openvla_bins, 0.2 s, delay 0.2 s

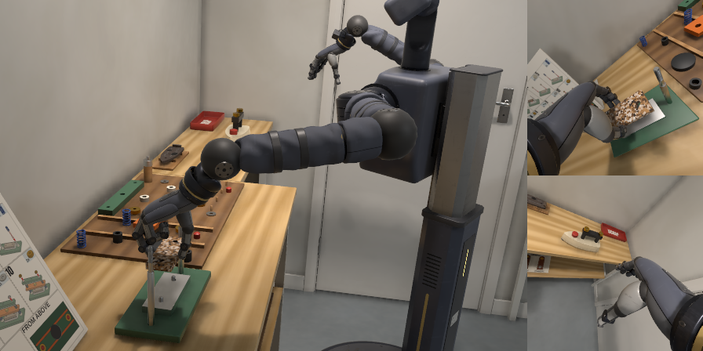R 219 -350 2044, -6 94 33, -77 -25 58, 96, tips 15 -12 123, 21 106 124, 4 106 125, -13 107 122, -28 104 102. L -184 141 1060, -6 94 32, 99 10 -12, 43, tips 15 -16 124, 24 -74 126, 7 -74 125, -10 -42 56, -22 -42 51. Base. Camera 621, 6 -94 -33

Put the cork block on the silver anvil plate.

128 128 128 128 128 128 255 128 128 128 128 128 128 128 128 128 128 128 128 128 128 128 127 139 132 128 128 128 74 128 128 128 128 128 128 128 128 128 128 128 128 128 128 128 128 128 128
